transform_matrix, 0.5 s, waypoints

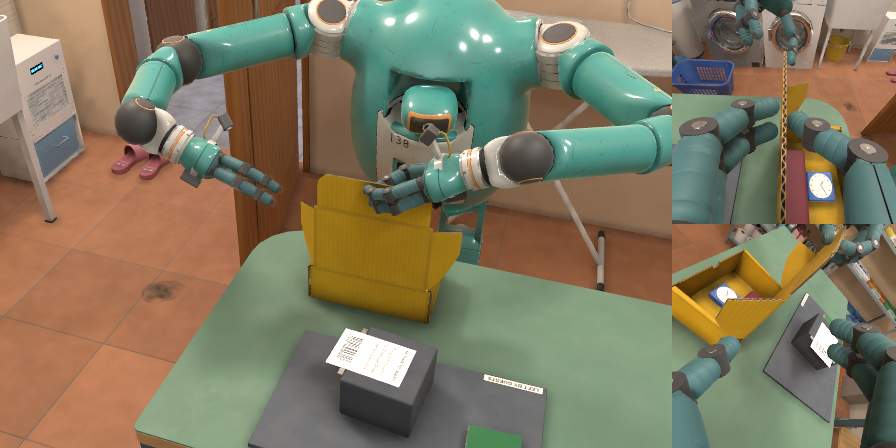R 527 -181 217, -6 90 -44, 68 36 64, 74, tips 0 -46 145, 12 45 147, -12 45 147. L 510 -2 252, -1 -90 -44, -100 1 -1, 6, tips 0 11 143, 12 -12 145, -12 -12 145. Base. Camera 1378 205 844, -77 -24 -59, -31 95 1
right matrix: -0.735 0.676 -0.058 0.527 0.261 0.359 0.896 -0.181 0.626 0.643 -0.440 0.217; gripper: 0.074; thumb: 0.000 -0.046 0.145; index: 0.012 0.045 0.147; middle: -0.012 0.045 0.147
left matrix: -0.010 -1.000 -0.007 0.510 -0.440 0.010 -0.898 -0.002 0.898 -0.006 -0.440 0.252; gripper: 0.006; thumb: 0.000 0.011 0.143; index: 0.012 -0.012 0.145; middle: -0.012 -0.012 0.145
base: 0.000 0.000 0.000

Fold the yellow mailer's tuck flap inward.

right matrix: -0.735 0.676 -0.058 0.527 0.261 0.360 0.896 -0.180 0.626 0.643 -0.440 0.217; thumb: 0.000 -0.047 0.145
left matrix: -0.010 -1.000 -0.006 0.509 -0.440 0.010 -0.898 -0.001 0.898 -0.006 -0.440 0.252; gripper: 0.000; thumb: 0.000 0.007 0.145; index: 0.012 -0.006 0.147; middle: -0.012 -0.006 0.147
